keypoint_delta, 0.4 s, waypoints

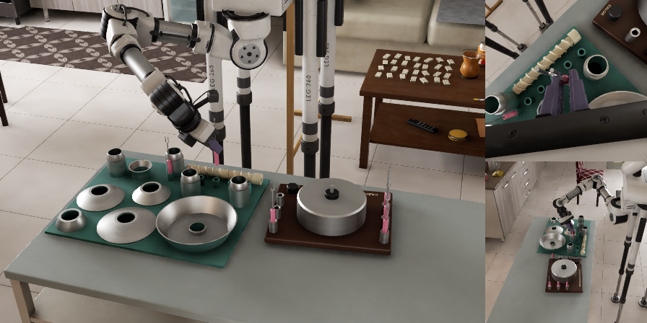R -101 861 1462, 44 82 37, 65 0 -76, 10. Base. Camera 1024, -2 53 85, 100 4 0

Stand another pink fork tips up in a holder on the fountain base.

R552505470542499442514499448 B500500500
